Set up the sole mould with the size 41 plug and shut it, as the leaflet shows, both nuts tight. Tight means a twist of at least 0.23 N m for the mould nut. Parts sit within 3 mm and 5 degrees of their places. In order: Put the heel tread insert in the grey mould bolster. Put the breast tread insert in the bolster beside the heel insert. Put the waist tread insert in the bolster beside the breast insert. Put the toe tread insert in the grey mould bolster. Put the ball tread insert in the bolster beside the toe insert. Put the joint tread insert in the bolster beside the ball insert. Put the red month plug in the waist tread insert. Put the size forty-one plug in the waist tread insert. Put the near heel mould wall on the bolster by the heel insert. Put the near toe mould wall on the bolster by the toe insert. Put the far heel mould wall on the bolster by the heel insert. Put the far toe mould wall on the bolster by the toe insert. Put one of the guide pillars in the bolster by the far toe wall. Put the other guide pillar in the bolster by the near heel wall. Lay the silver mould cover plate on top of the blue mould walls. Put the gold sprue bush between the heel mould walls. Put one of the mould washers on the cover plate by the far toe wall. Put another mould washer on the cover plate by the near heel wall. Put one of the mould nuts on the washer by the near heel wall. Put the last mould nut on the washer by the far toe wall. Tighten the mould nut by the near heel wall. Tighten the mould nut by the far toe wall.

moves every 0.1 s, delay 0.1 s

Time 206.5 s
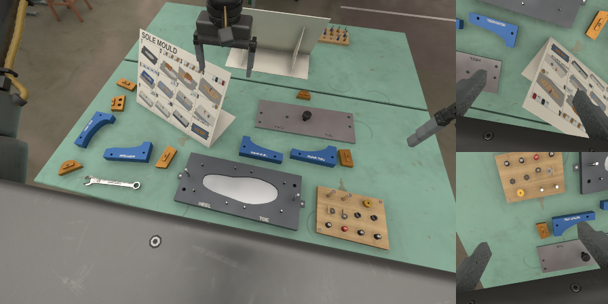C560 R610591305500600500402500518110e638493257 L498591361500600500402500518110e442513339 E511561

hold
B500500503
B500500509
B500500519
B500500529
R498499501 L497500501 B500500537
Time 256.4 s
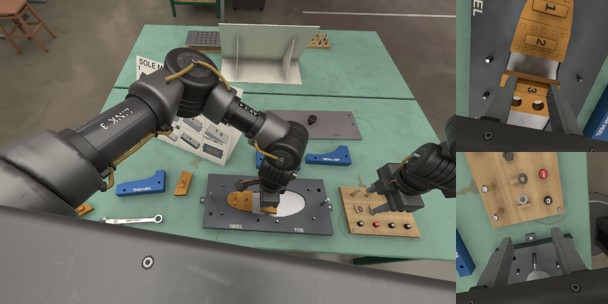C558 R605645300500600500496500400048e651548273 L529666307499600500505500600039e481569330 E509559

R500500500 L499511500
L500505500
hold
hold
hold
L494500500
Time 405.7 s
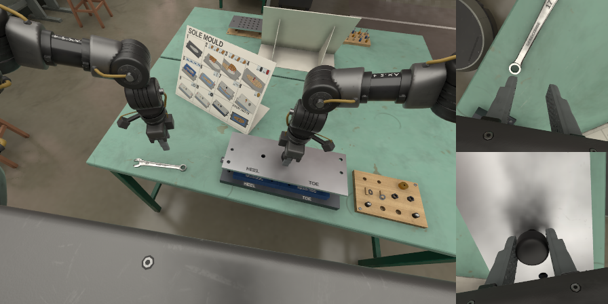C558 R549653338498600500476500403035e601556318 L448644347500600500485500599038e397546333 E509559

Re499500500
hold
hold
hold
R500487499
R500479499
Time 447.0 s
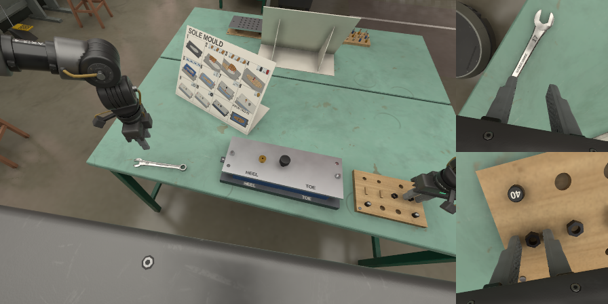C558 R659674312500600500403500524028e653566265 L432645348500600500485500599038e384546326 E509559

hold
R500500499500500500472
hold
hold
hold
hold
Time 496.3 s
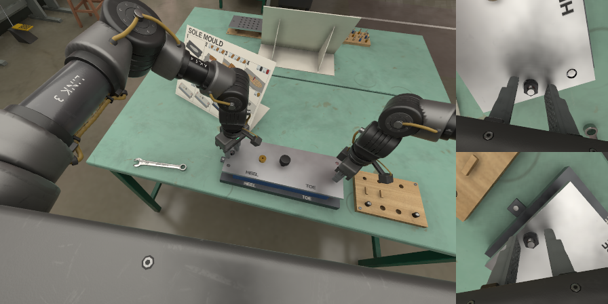C558 R595661327500600500427500432033e637566292 L504661348500600500428500431034e457552341 E509559

hold
R500497500 L500496500
R500490500 L500490500
R501479499e504485499 L498479499
R503469496e506472499 L495469497
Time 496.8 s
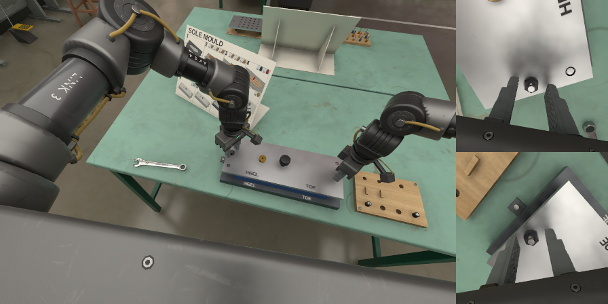C558 R595657326500600500427500432033e637564291 L504657348500600500428500431034e456549341 E509559

R509464489e511463493 L486465494
R517467478e519466480 L473467490
R524471470e524472470 L464471486
R526474467 L461474484
R523479472e520480468 L466479486
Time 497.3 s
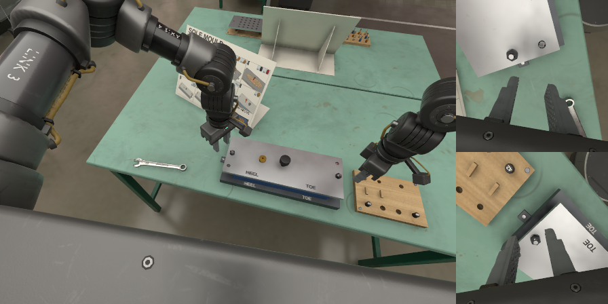C558 R603643317500600501427501432033e644551284 L493643344500600500428500431034e445538342 E509559

R516485480e513485477 L476485491
R510492489499500500500 L486492495
R504497496
hold
hold
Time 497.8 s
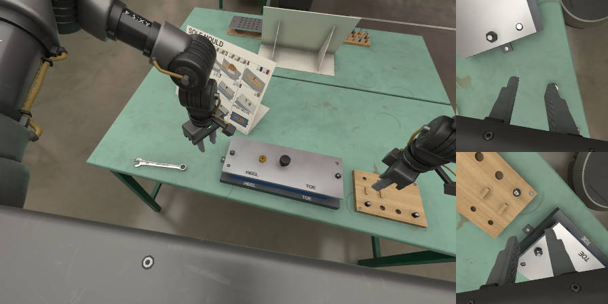C558 R609637310500600500427500432033e651545274 L484637340500600500428500431034e434532341 E509559

L500500500
hold
hold
hold
hold
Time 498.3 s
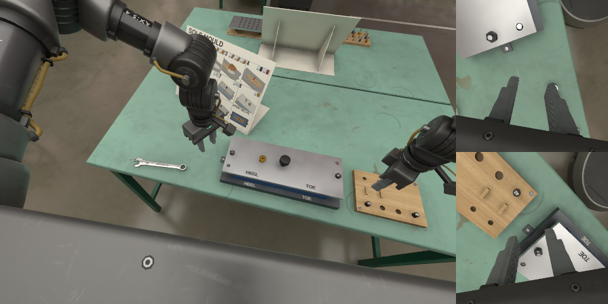C558 R609637310500600500427500432033e651545274 L484637340500600500428500431034e434532341 E509559

hold
hold
hold
hold
hold
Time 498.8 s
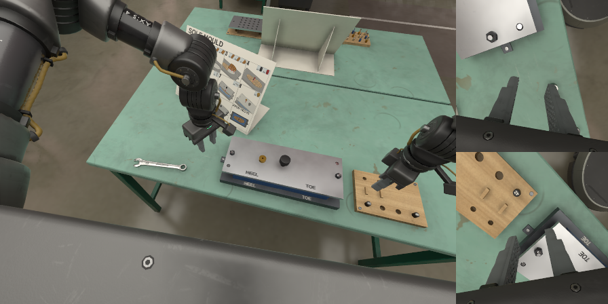C558 R609637310500600500427500432033e651545274 L484637340500600500428500431034e434532341 E509559

done
